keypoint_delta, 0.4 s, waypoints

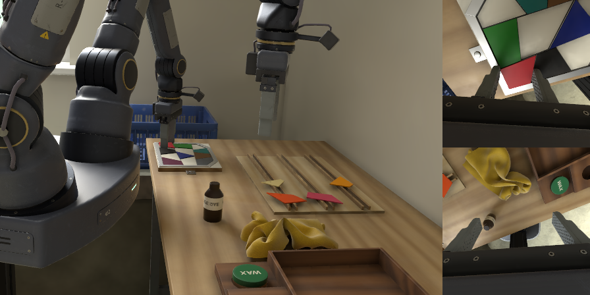R 95 198 862, 0 100 0, -17 0 -99, 110. L -129 417 1457, 0 100 0, -23 0 -97, 49. Base. Camera 1244, 2 28 96, 100 -7 0

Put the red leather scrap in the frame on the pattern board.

R500500500500500500500500500 L500500500498500495501500505 B500500500
